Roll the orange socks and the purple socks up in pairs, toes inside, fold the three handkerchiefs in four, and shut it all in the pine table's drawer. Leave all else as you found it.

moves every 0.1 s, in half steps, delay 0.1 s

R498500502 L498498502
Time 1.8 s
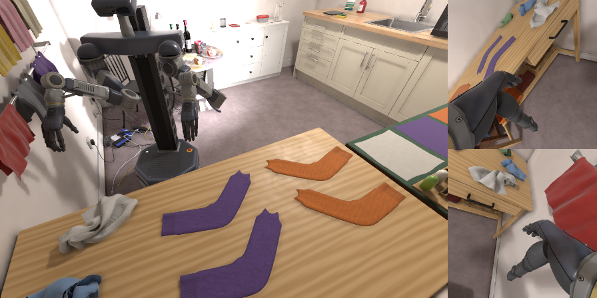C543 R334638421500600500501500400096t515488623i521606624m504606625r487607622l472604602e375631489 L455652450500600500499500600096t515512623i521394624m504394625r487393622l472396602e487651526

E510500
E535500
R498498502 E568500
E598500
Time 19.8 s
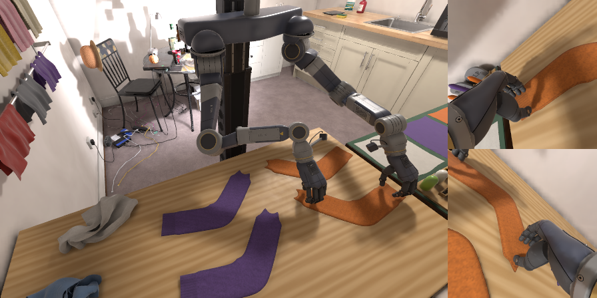C543 R576662364501600498541498409035t515522625i521572625m504573625r488573622l472575609e486625395 L649662366501600498459503591036t515479625i521428625m504427625r488427622l472425609e634620470

R499508502 L497508501
R499504502 L499506502
hold
hold
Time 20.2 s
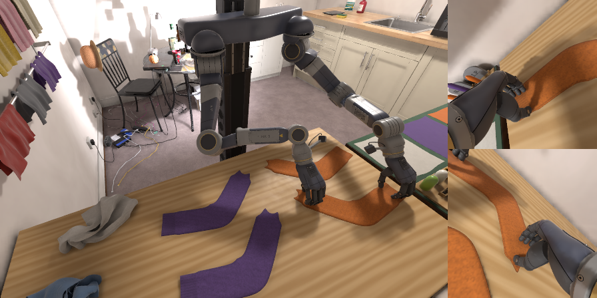C543 R576664364501600498541498409035t515522625i521572625m504573625r488573622l472575609e486625395 L649664366501600498459503591036t515479624i521428625m504427625r488427622l472425609e633620470

hold
R499500502 L497500501
R499502502 L497502501
R497504501
R497504501 L499502502
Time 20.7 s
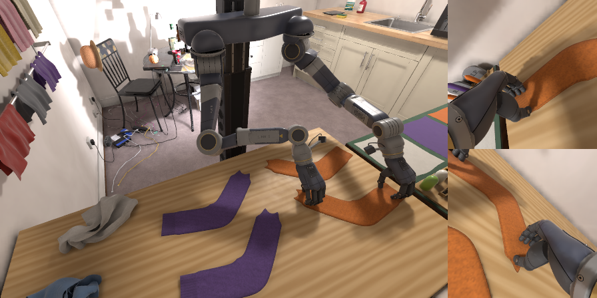C543 R576664364501600498541498409035t515522625i521572625m504573625r488573622l472575609e486626396 L649664366501600498459503591036t515479624i521428625m504427625r488427622l472425609e633621470

hold
Rt500499500
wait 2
Rt501499500
Rt500501500i500498500m500498500r500498500l500498500 Lr500503500l500503500
Rt501508499i500497500r500495500l500495500 Lt501492499i500503500m500502500r500506500l500505500
Rt501516497i500493499m500497499 Lt501485497i500507499m500504499
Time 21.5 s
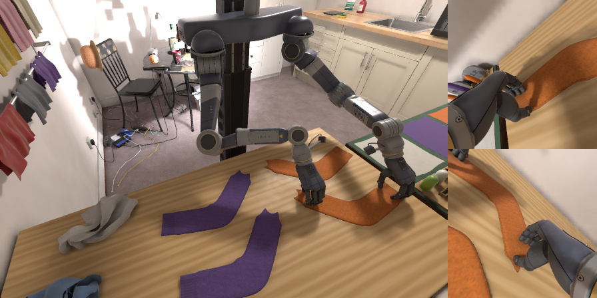C543 R576664364501600498541498409035t515522624i521572625m504572625r488573622l472575609e486626396 L649664366501600498459503591036t515478624i521428625m504427625r488427622l472426609e633621470

Rt502521495i500491498m500495499r500496500l500496500 Lt502480495i500510498m500505499l500503500
Rt501517495i500491498m500494499r500497500l500496500 Lt501483495i500510498m500506499r500503500l500503500
Rt501508497r500496500l500496500 Lt500491498r500503500l500504500
Rt500501500m500497500r500496500l500496500 Lm500504500r500504500l500504500
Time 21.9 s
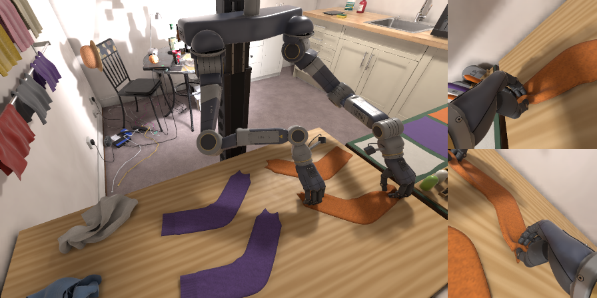C543 R576665363501600498541498409009t516541620i521563623m504567624r488567622l472569609e486626396 L649665366501600498459503591010t517460620i521437624m504433624r488433622l472431609e633621470

Rt500498502i500499501r500496500l500497500 Lt500501501r500504500l500504500
Rt500500501i500499500m500498500 Lm500502500r500504500l500504500
Rt500505499i500496500m500496500r500498500l500498500 Li500501501m500502500
Rt500508497i500495498m500495499r500497500l500497500 Lt500499500i500502500m500502500r500502500l500502500
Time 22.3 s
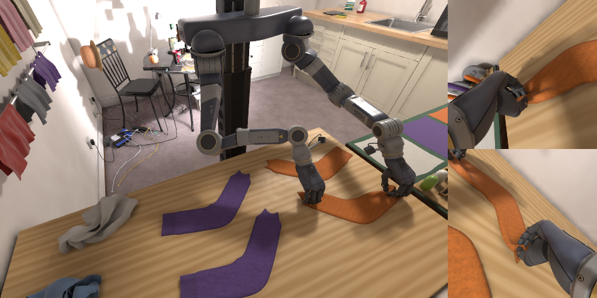C543 R576665364501600498541498409006t516542621i521561624m504564624r488562622l472565609e486626396 L649665366501600498459503591004t516457620i521440623m504436624r488438622l472436609e633621470

Ri500495499 Lt500492497i500506499m500504499
Rt501509496i500493498m500496499r500497500l500497500 Lt501488496i500508498m500505499r500502500l500502500
Rt501513495i499491498m500496499 Lt501485494i500509497m500505499
Rt502517492i499489496m500495498 L497500501t502482491i499512495m500506498r500503500l500502500
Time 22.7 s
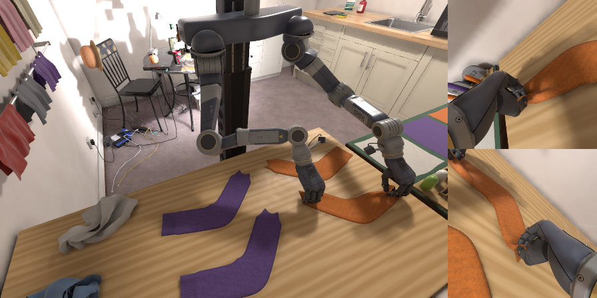C543 R576665364501600498541498409000t516544620i521559624m504560624r488560622l472562609e486626396 L649665366501600498459503591000t516455620i521442624m504440623r488440622l472438609e633621470

Rt503521490i499486495m500494498r500498500l500498500 Lt502482491i499514495m500506498l500503500
Rt503520490m500494498 Lt502484492i499513495r500503500
Rt503521489i500485494m500494498r500498500l500498500 Lt502481491i499515495
Rt503523488i500483494m500493498r500498500l501498500 Lt503479489i499516494m500506498r500502500l501502500
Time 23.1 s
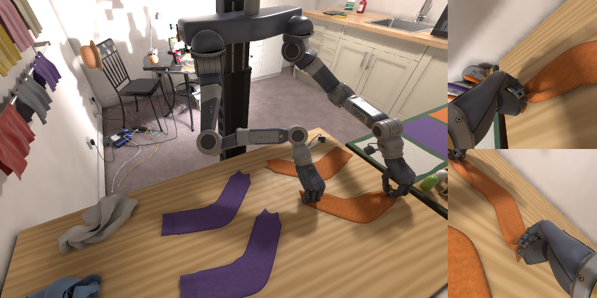C543 R576665364501600498541498409000t516546621i520560624m504558623r488557622l472559609e486626396 L649665366501600497459503591000t516454620i521441624m504443623r488444622l472442609e633621470

Li499517494
Rt503523487i498482493m501493497r500498500l500498500 Lt503477488i499518493m501507498r500502500l500502500
Rt503524487i498481493m501492497r500498500l500498500 Li499519493
Lt503477487i499519492m501507497l500501500
L499500502t503476487i498520492r500501500l500501500
Rt503525486i497481492r500498500l500499500 Lm500508497r500501500l500501500
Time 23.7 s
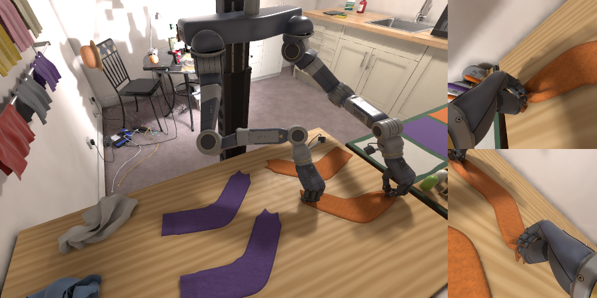C543 R576665364501600498541498409000t517546621i523558625m504556624r488554622l472556609e486626396 L649665366502600497459503591000t517453621i523442625m505444624r488446622l472444609e633621470

Rm501492497 Ll500501500
Rt503525486l500499500 Lr500501500
Lt504476487i503522491l500501500
Lr500501500
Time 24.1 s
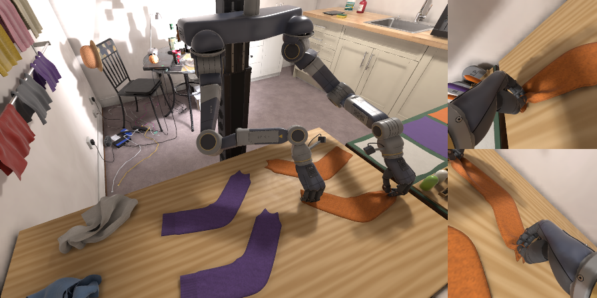C543 R576665364501600498541498409000t516546621i522559625m505556624r488553622l472555609e486626396 L649664366501600497459503591000t516452621i517440626m504445624r488447622l472445609e633621470

Ri497480492m500491496 Li500523491m500507497l500501500
Lt501478487m500507497r500502500l500501500
Li489518493l500502500
R497496501t505526486 L497494501t502478487
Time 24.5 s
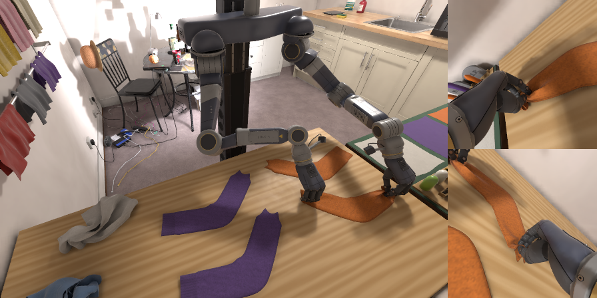C543 R576664364501600498541498409000t515546621i518560626m504556624r488553622l472555609e486626396 L649665366501600497459503591000t517449620i530445625m503446624r488449622l472447609e633621470

R497480501l500499500 L498478504i491518492m501508497e510488498
R498464504i503479491 L499464506500498500500i496523490
R497458505i503478491r500499500e503482486 L496458507
R496460509500498500500m501490496 L496460509
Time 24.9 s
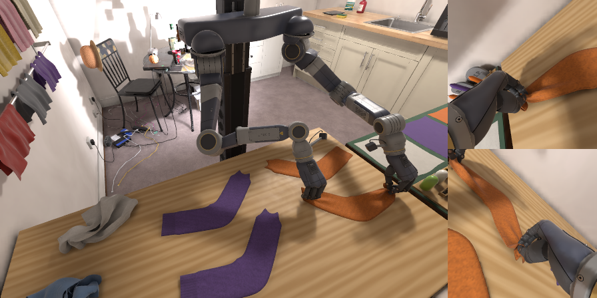C543 R576660364501600498541498409000t516547621i521560626m504556625r488553622l472554609e486625395 L649660367501600498458503591000t517449620i525441627m503446625r488450622l472448609e635619470

R494464508r500499500 L495462511m501509495r500501500
R495472511t503525486l500499500 L494470513t502477487i491520491
R495480511r500499500 L493478514500498500500
R494484513500498500500m501490495 L495484515
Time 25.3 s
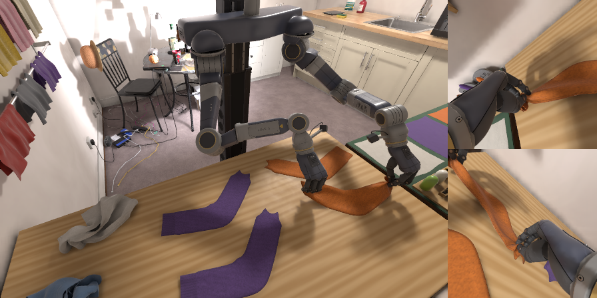C543 R575653366501600498542498409000t517549621i525558626m504556625r488552622l472553609e486622393 L648653369501600497458503591000t516448620i530446625m503446625r488451622l472448609e636618471

R491490513500496500500 L493490519500498500500i490517492
R490494515 L489494521500496500500l501501500
R490498520500496500500 L488498525502496501500
R488498523500496500500 L486496529500496500500
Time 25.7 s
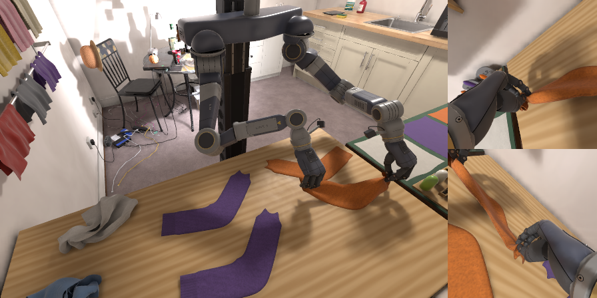C543 R573651369501600498544498410000t517549621i525558626m505556625r488551622l472553609e485622393 L646651373501600497456503590000t516447620i530446625m503445625r488451622l472449609e636619474

R484498528500496500500 L483496534500496500500
R482496531500496500500e485504504 L481498538500496500500e500512527
R481496533500496500500 L480498541500496500500
R480498535500496500500 L480496546500496500500
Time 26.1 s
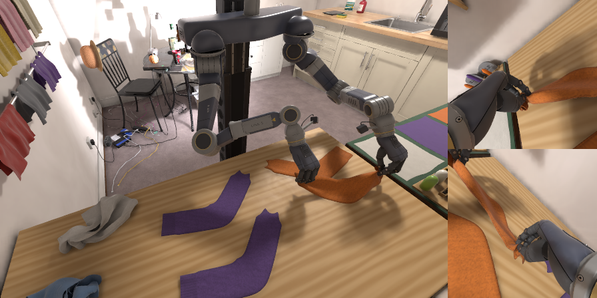C543 R570650375501600498547497412000t517549621i525558626m505556625r488551622l472553609e482624394 L643651380502600497453503588000t516447620i530446625m503445625r488451622l473449609e636622480

R479498539500496500500 L478498549502496501500
R478498540500496500500 L476498553502496501500
R476498544500496500500 L474498556500496500500
R474498547500496500500e484508510 L472498560500496500500e483522543
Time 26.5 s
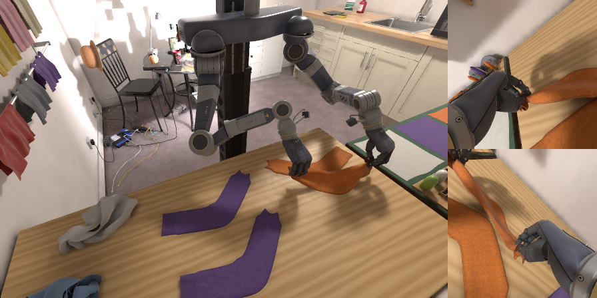C543 R565650385502600498550497413000t517549621i525558626m505556625r488551622l472553609e478628398 L638650393501600497450503586000t516447620i530446625m503445625r488451622l473449609e632629490

R473498549500496500500 L472498562e482520545
R473500549502496501500 L470498565502496501500e476522544
R472500553502496501500 L469498567e468526547
R474500547500496500500 L472500560500496500500e468524542
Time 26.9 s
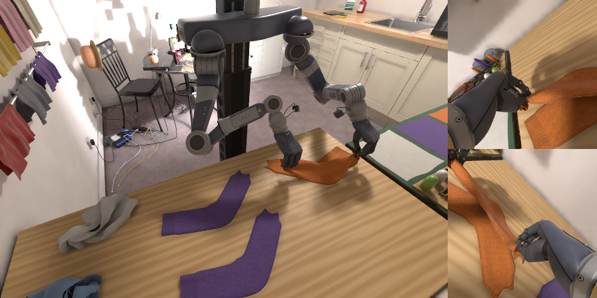C543 R560650394502600498552497415000t517549621i525558626m505556625r488551622l472553609e475629400 L632650405501600497448503585000t516447620i530446625m503445625r488451622l473449609e629633498

R484500528 L483500534
hold
hold
L500500500
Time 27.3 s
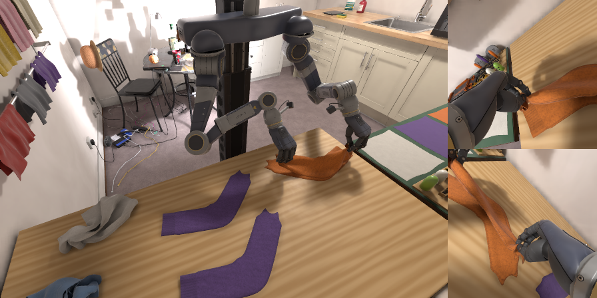C543 R558650399502600498553497415000t517549621i525558626m505556625r488551622l472553609e473631402 L630650411501600497446503584000t516447620i530446625m503445625r488451622l473449609e624636504

hold
hold
L498498504
hold
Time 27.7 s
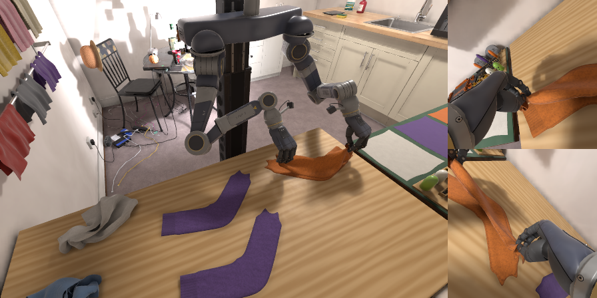C543 R558650399502600498553497415000t517549621i525558626m505556625r488551622l472553609e473631402 L630650411501600497446503584000t516447620i530446625m503445625r488451622l473449609e624636504

hold
R494506508 L493506510
R490514515500498500500 L488514521500498500500
R488518519 L488518523
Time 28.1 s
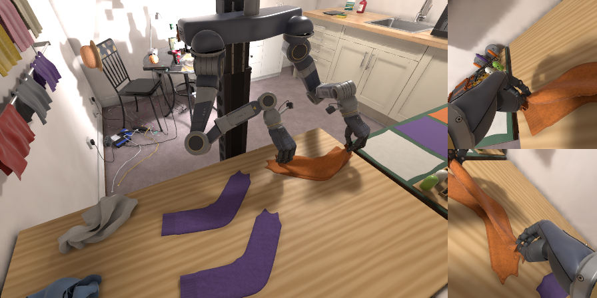C543 R557651400502600498554498416000t517549621i525558626m505556625r488551622l472553609e473631402 L629651413501600498446503584000t516447620i530446625m503445625r488451622l473449609e623637505

R489518517500498500500 L489518521501498498500
R493518514500498500500 L491518518
R494518513500498500500 L492518516500498500500
R494518513500498500500 L493518514
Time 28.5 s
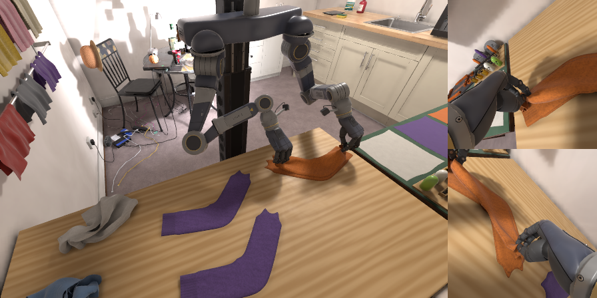C543 R556656403502600498555498416000t517549621i525558626m505556625r488551622l472553609e470633405 L627655417502600498445503583000t516447620i530446625m503445625r488451622l473449609e617640510

R495518511 L494518513
R494518508 L495516511
R495518506 L496518509
R495518506 L496518507
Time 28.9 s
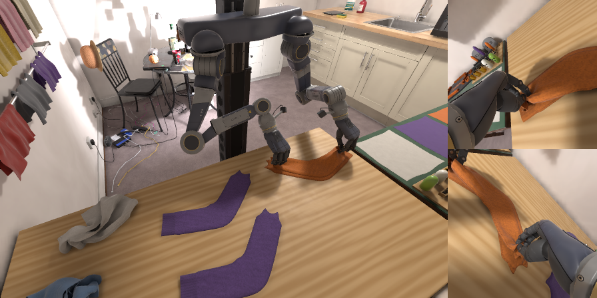C543 R555660405502600498556498417000t517549621i525558626m505556625r488551622l472553609e467634407 L626659420502600498445503583000t516447620i530446625m503445625r488451622l473449609e612642513

R496516504 L496516507
R496510503
L499502502
R499500502
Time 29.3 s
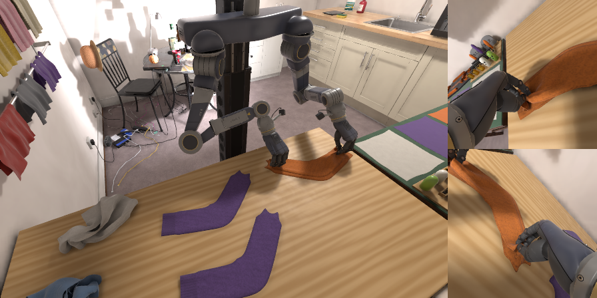C543 R554663406502600498556498417000t517549621i525558626m505556625r488551622l472553609e465634408 L626662420502600498445503583000t516447620i530446625m503445625r488451622l473449609e609643516

hold
hold
hold
hold
L499500502
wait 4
Rt501518490i495484493m500492496r500501500l500501500 Lt503486492i490513494m502508497r500499500l499498500
Rt499503499i496491497m500497499r500504500l500504500 Lt501501500i491505497m502503499r500495500l499495500
Rt499490503i497498499m499500500r500506500l500506500 Lt500514504i493500499m501499500r500492500l500495500
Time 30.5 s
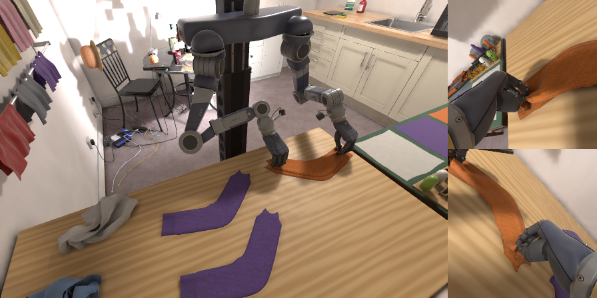C543 R554663406502600498556498417000t516549621i523558626m504556625r488551622l472553609e465634408 L626663420502600498445503583000t514447619i526445626m503444625r488450622l472448609e609643516

Rt499488503m500501500 Lt501517505i497500499l499494500
Rt499487503l500503500 Lt501519506i497503499m501500500l500496500
Rt500489502i499501500m500503500r500504500l500504500 Lt501516503i498499499m501497499r500496500l500494500
Rt500495501i499502500 Lt500506501i499498500m501497500l501496500
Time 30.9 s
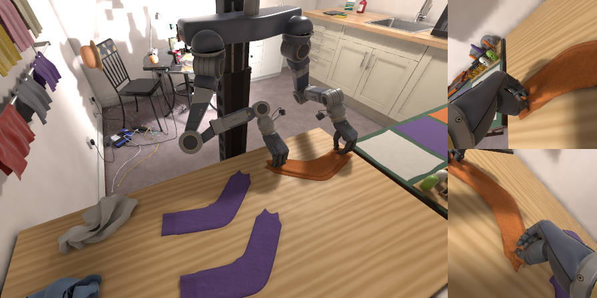C543 R554663406502600498556498417006t515536624i521557625m504557625r488557622l472559609e465634408 L626663420502600498445503583006t515464625i521443625m504443625r488443622l472442609e609643516

Rt500499500i499503500 Lt500500499m500497500
Rt500502499 Lt500496499i500498500
Rt500499499i500504500m500503500r500503500l500503500 Lt500500499i500496500m500496500r500497500l500497500
Lt500501500m500497500
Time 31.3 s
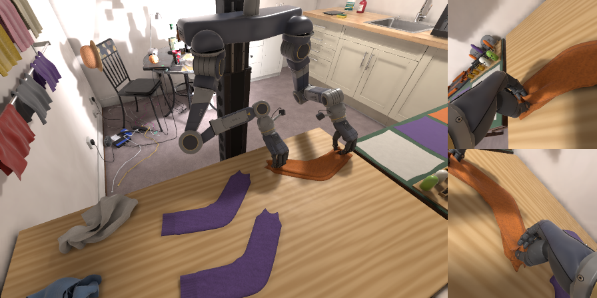C543 R554663406502600498556498417011t515534624i520560625m504559625r488560622l472562609e465634408 L626663420502600498445503583011t515467624i521441625m504440625r488440622l473438609e609643516

Rt500497500i501503500m500504500r500503500l500503500 Lt500503500i500496500m500496500r500496500l500496500
Rt500497500i501503500m500503500r500503500l500503500 Lt500503500l500497500
Rt500496500i501503500m500504500r500504500l500504500 Lt500504500i500497500m500497500r500497500l500497500
Rt500496500i500504500m500504500r500504500l500504500 Lt500504500i500497500m500497500r500497500l500497500
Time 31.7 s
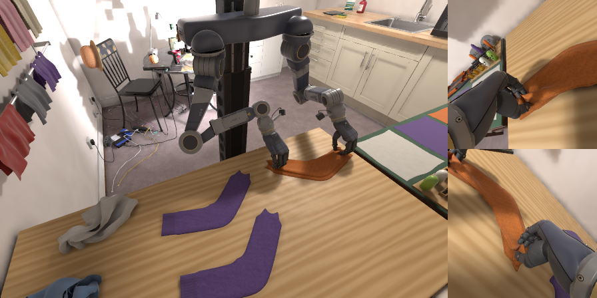C543 R554663406502600498556498417018t515530624i521564625m504564625r488564622l472566609e465634408 L626663420502600498445503583018t515470624i521436625m504436625r488436622l473434609e609643516

hold
hold
Rt500497500i500503500m500503500r500503500l500503500 Lt500503500i500497500m500497500r500497500l500497500
Ll500497500
hold
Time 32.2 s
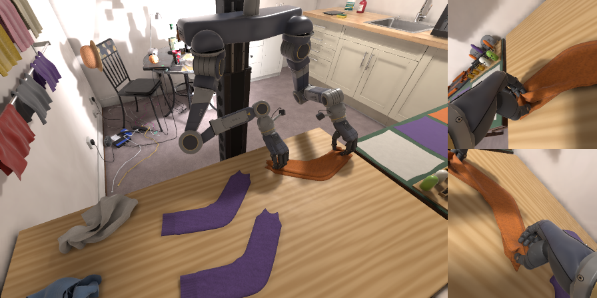C543 R554663406502600498556498417025t515527624i521567625m504568625r488568622l472570609e465634408 L626663420502600498445503583025t515473624i521433625m504433625r488433622l472431609e609643516

hold
Rt501497500i500503500m500502500r500503500l500503500 Lt500503500i500497500m500497500r500497500l500497500
hold
hold
hold
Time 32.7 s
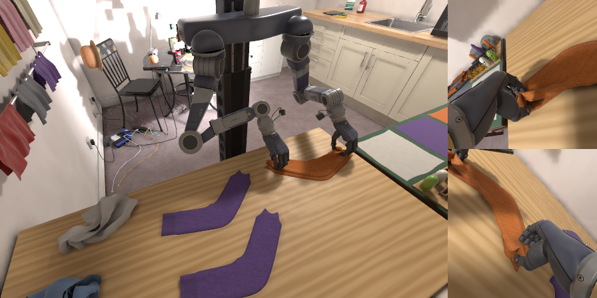C543 R554663406502600498556498417033t515523624i521571625m504571625r488572622l472574609e465634408 L626663420502600498445503583033t515477624i521429625m504429625r488429622l472426609e609643516

Rt500497500i500502500m500503500r500502500l501503500 Lt500503500i500497500m500497500r500497500l500497500
hold
hold
hold
hold
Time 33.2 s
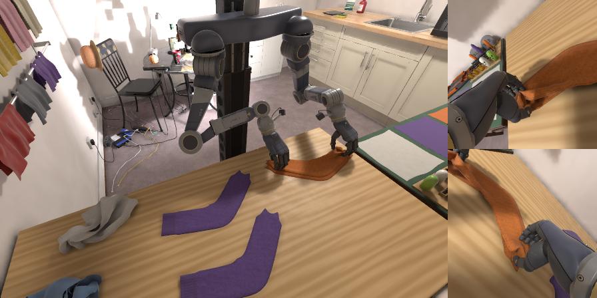C543 R554663406502600498556498417039t515520624i521574625m504574625r488574622l473577609e465634408 L626663420502600498445503583039t515480624i521426625m504426625r488425622l472423609e609643516

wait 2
R499496502 L499496502
R499492502 L499492502
R499486502 L499486502
R499478502 L497478501
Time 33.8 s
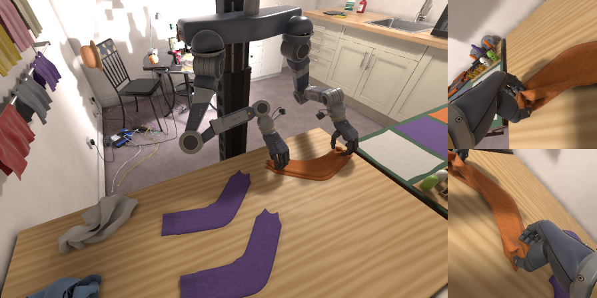C543 R554662406502600498555498417039t515520624i521574625m504574625r488575622l473577609e466634408 L626662420502600498445503583039t515480624i521426625m504426625r488425622l472423609e609643516

R498470499 L497470501
R498466499 L500466500
R499460502e521492484 L500460500
R499458502 L499458502
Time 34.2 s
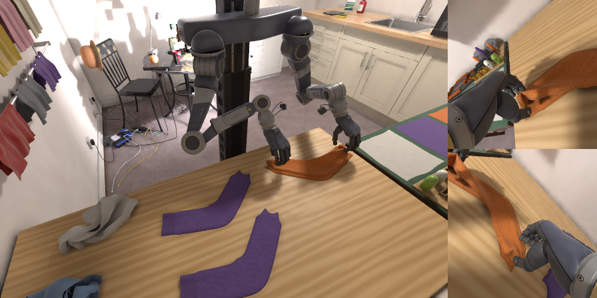C543 R554655406502600498555498417039t515520624i521574625m504574625r488575622l473577609e468634407 L626655420502600498445503583040t515480624i521426625m504425625r488425622l472423609e612642513

R499472502 L499470502
R499490502
hold
hold
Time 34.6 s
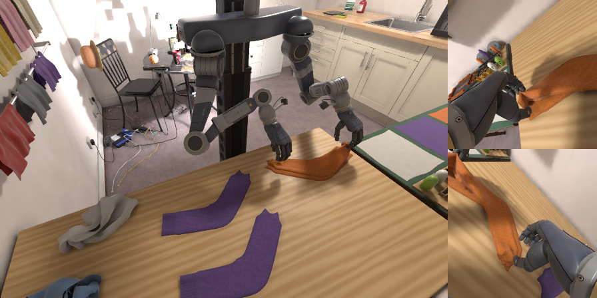C543 R554650406502600498556498417039t515520624i521574625m504574625r488575622l473577609e472633405 L626650420502600498445503583040t515480624i521426625m504425625r488425622l472423609e616640510

hold
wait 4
L496500503
L492504512
L489510521
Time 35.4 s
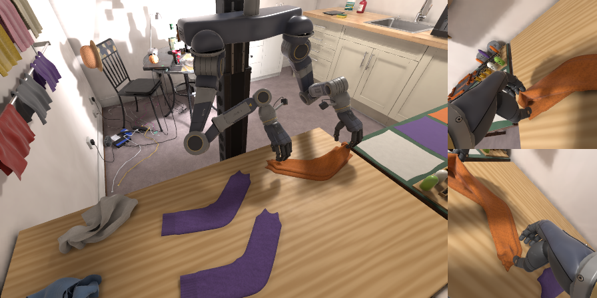C543 R554650406502600498556498417039t515520624i521574625m504574625r488575622l473577609e472633405 L625650421502600498445503583040t515480624i521426625m504425625r488425622l472423609e616640510

L487512527e472508529
L485512526
L483512525
R500500500 L484514523
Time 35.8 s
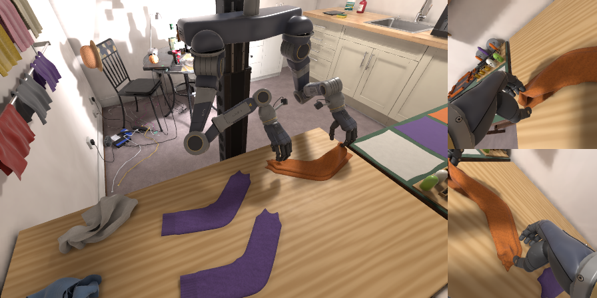C543 R554650406502600498556498417039t515520624i521574625m504574625r488575622l473577609e472633405 L623653426502600498445503583040t515480624i521426625m504425625r488425622l472423609e610642516

L486514524e501486538
L486512524e520474541
L491508518e518480527
L496502507e507494508
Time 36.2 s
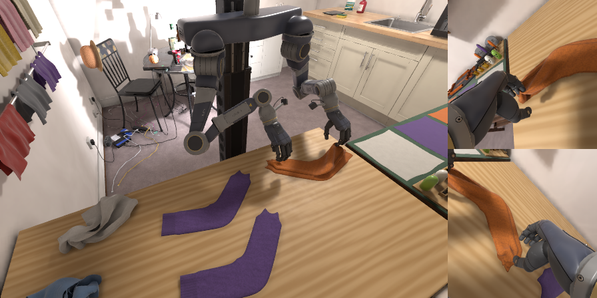C543 R554650406502600498556498417039t515520624i521574625m504574625r488575622l473577609e472633405 L620656431502600498445503583040t515480624i521426625m504425625r488425622l472423609e609640524

Le501500498
hold
hold
Lt501503501i500497501m500503499
Lt500511502i498488502m500516490r500508497l501504500
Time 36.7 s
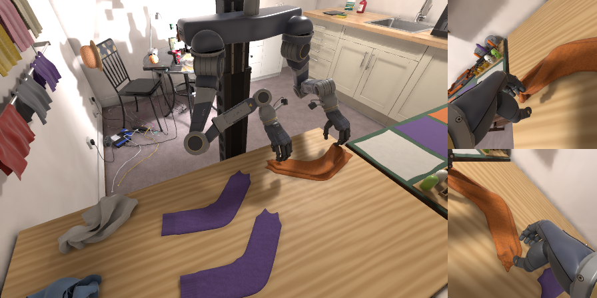C543 R554650406502600498556498417039t515520624i521574625m504574625r488575622l473577609e472633405 L620656431502600498445503583040t515480624i521426625m504425625r488425622l472423609e610639525

Lt500522501i496480501m501527473r501524482l504522493
Lt500526498i495475498m502525462r502535458l507536475
Lt500521497i496481497m502514465r502524452l505531459
Li498489497m501503479r501509465l503515459
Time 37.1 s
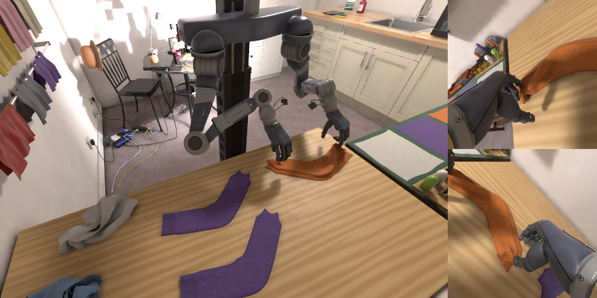C543 R554650406502600498556498417039t515520624i521574625m504574625r488575622l473577609e472633405 L620656431502600498445503583057t515500626i517405626m505452599r489451602l476447601e610639525

Lm500502491l501503478
Lm500501494r500500495
Rl500499500 L499498502l500500498
R496502500498490499500 L499486502l500500498e516494495
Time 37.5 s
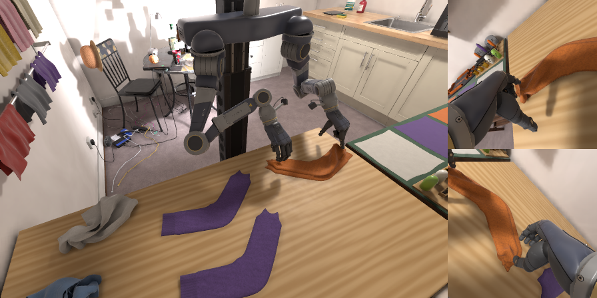C543 R554650406502600498556498417039t515520624i521574625m504574625r488575622l473577609e472633405 L620656431502600498445503583070t515512623i515397625m506457577r490460567l479462562e610639525

R494508499498476499500 L501470503e536484491
R492510498500470500500 L503462504l500499499e534486486
R494512499500470500500t500501500i500499500m500499500r500499500 L505462503e522494482
R494512499499470497500t500504500 L506466505l500499499
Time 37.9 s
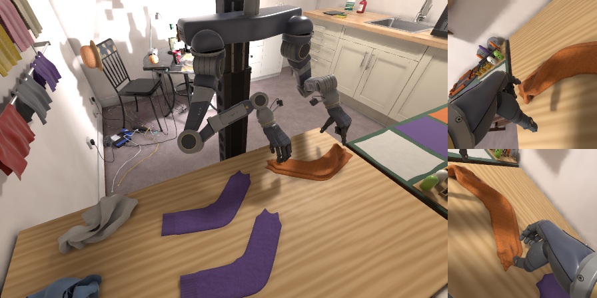C543 R554652405502600498567497426039t515520624i521574625m504574625r488575622l473576609e465631405 L620651431502600498445503583070t515512623i515397625m506457574r490460566l479462561e615636524

R494512499499468497500t500501500l500499500 L508470506
R494510499498468499500t500502500 L511472505500510500500
R496512500500470500500t500499500 L512474504502522501500
R497512501501470498500 L515476505502528501500
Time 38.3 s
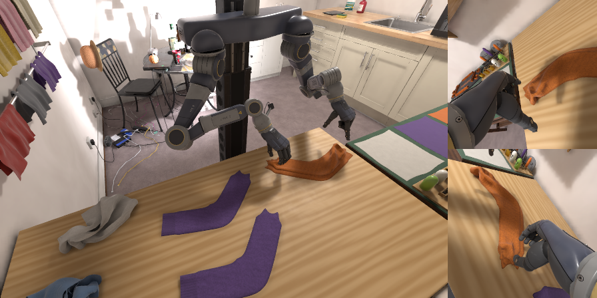C543 R553655405503600497583496444036t515522624i521573625m504573625r488574622l473576609e455625404 L622644432501600498447503585070t515512623i515397625m506457574r490460566l478461560e619635521

R498512499499470497500i500499500m500499500r500499500 L518476504500530500500
R498514499498470499500t500503500 L523478503500530500500
R498514499500470500500t500500501 L526478502500530500500
R498514499501480498500t500502500 L529480501502530501500
